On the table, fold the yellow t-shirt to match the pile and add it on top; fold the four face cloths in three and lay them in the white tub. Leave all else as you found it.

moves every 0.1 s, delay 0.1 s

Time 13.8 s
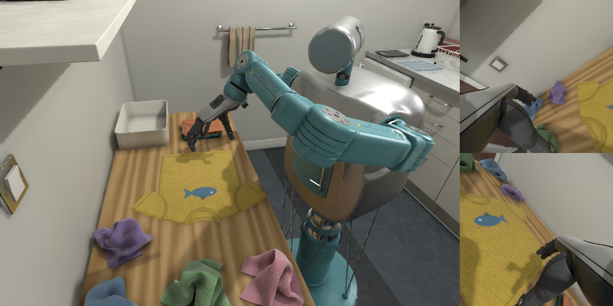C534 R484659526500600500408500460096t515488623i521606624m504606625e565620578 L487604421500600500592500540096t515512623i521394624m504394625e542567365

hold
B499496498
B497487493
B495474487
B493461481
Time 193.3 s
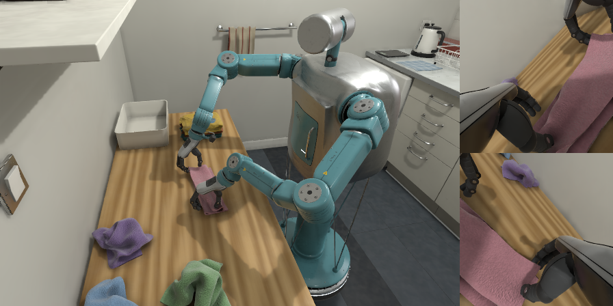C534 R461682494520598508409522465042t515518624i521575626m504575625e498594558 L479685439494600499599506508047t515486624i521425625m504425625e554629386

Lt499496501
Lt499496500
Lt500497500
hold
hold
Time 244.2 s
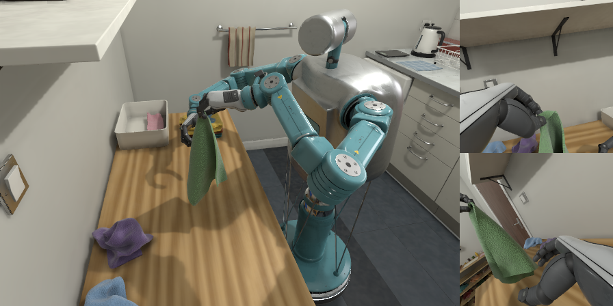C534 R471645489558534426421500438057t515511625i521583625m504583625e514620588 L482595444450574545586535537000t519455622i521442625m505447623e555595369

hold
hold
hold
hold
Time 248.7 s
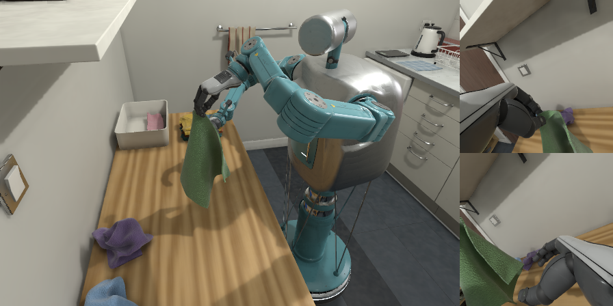C534 R477646487512523403401500488057t515511625i521583625m504583625e524619600 L480592441464593503565522573000t519455621i521442625m505447623e539570391

R505502498498510500500 L498497498500488492500e499481517
R506501497498510500500 L498497498499488492500e498482520
R506502496498510500500 L497498498499488493500e498483521
R505501496498510500500 L497498499500488493500e499484520
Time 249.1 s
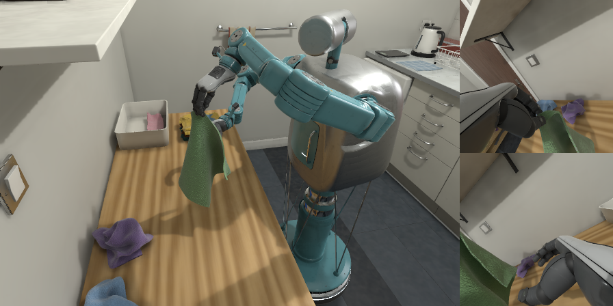C534 R479647486497520402400500503057t515511625i521583625m504583625e523619599 L479591440475597497552516584000t519455621i521442625m505447623e539562399

R505502496498510500500 L498498499500487493500e499486521
R506502495498510500500 L498497498500487493500e498488522
R505501495498510501500 L497498498500488493500e499489522
R506501494498510501500 L497498498499488493500e500488524
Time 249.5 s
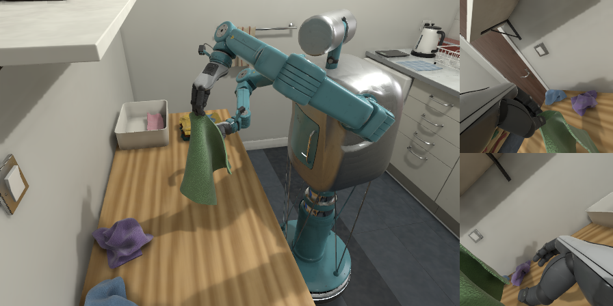C534 R481647485482517403402500518057t515511625i521583625m504583625e522624596 L478590439487599494537511592000t519455621i521442625m505447623e538556407

R505501495498510500500e501519486 L497498499499488493500e500489525
R504501496498508500500 L498498499500491494500e500492521
R502501497498506500500 L499499499500494496500
R501500498 Le500497507
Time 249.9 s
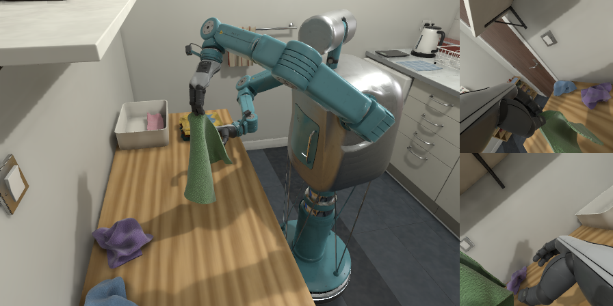C534 R482648483470515406405500531057t515511625i521583625m504583625e522631590 L478590439498600492523509597000t519455621i521442625m505448623e538551417

R500500499500501500500 L500500500500499500500
hold
hold
R500500500
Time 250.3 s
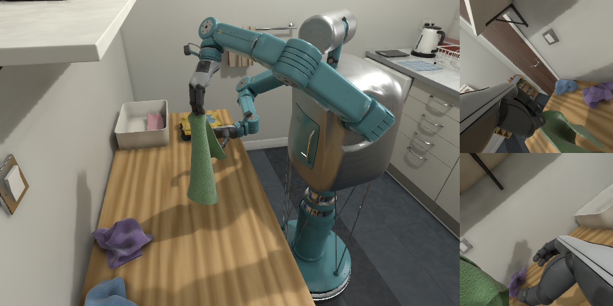C534 R482648482468514406405500533057t515511625i521583625m504583625e522633589 L478589439498600492521509597000t519455621i521442625m505448623e538551419

hold
hold
R500499500
hold
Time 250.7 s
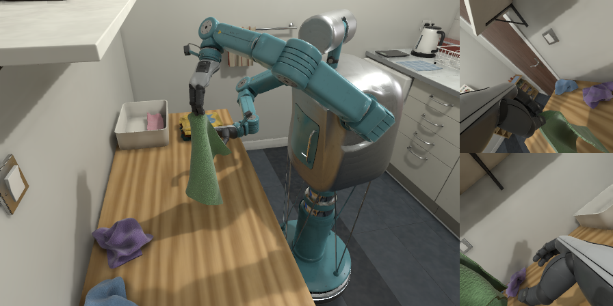C534 R482648482468514406405500533057t515511625i521583625m504583625e522633589 L478590439498600492521508597000t519455621i521442625m505448623e538551419

hold
hold
hold
hold
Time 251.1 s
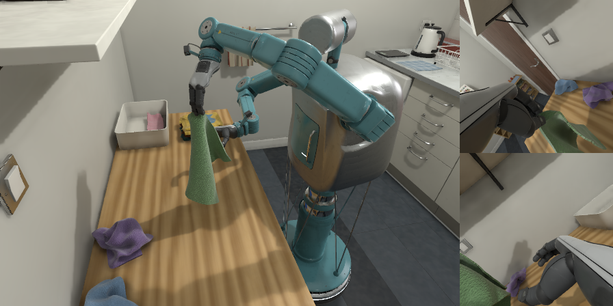C534 R482648482468514406405500533057t515511625i521583625m504583625e522632589 L478590439498600492521508597000t519455621i521442625m505448623e538551419

hold
hold
hold
hold
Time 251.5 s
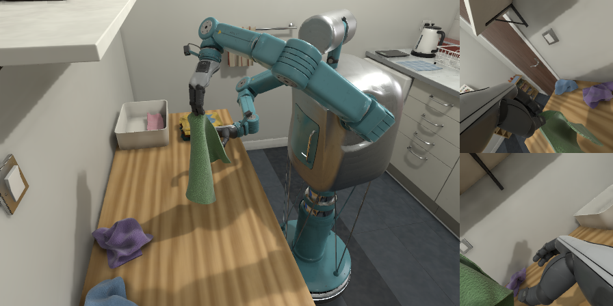C534 R482648482468514406405500533057t515511625i521583625m504583625e522632589 L478590439498600492521508597000t519455621i521442625m505448623e538551419

hold
hold
hold
hold
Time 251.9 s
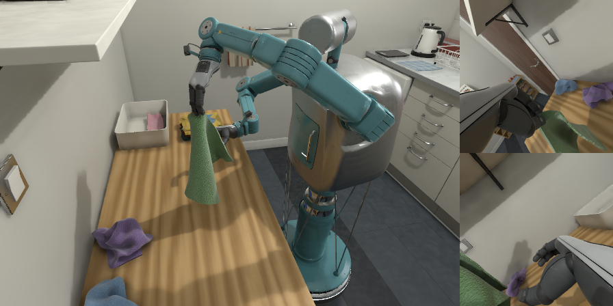C534 R482648482468514406405500533057t515511625i521583625m504583625e522632589 L478590439498600492521508597000t519455621i521442625m505448623e538551419

hold
hold
hold
hold
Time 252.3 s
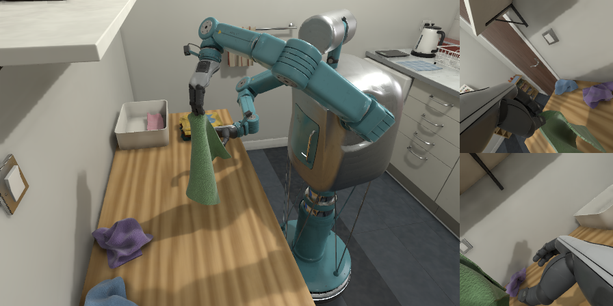C534 R482648482468514406405500533057t515511625i521583625m504583625e522632589 L478590439498600492521508597000t519455621i521442625m505448623e538551419

hold
hold
hold
hold
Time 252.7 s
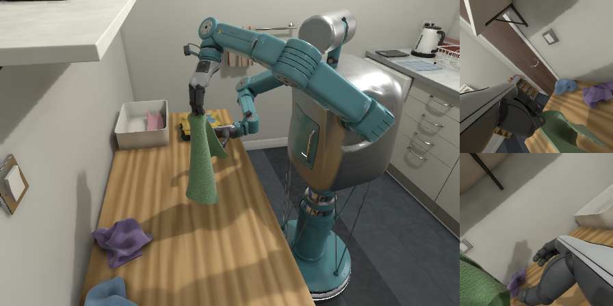C534 R482648482468514406405500533057t515511625i521583625m504583625e522632589 L478590439498600492521508597000t519455621i521442625m505448623e538551419

hold
hold
hold
hold
